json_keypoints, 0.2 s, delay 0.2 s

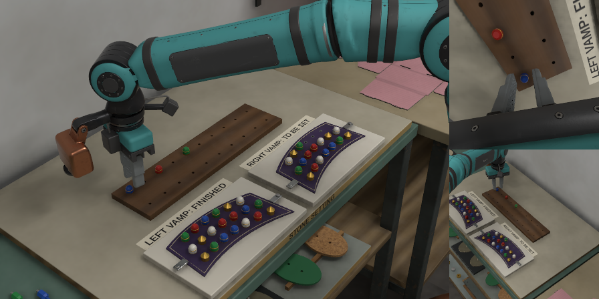R 554 556 866, 0 -1 -100, -100 -7 0, 26. Camera -405 901 1648, 70 -40 -59, -51 -86 -3
{"arm": {"points": [554.9, 556.6, 986.4, 577.4, 557.6, 866.3, 531.5, 554.2, 866.5]}}

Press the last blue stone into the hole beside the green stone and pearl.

{"arm": {"points": [556.7, 567.6, 982.3, 579.4, 569.3, 862.3, 533.5, 565.8, 862.4]}}
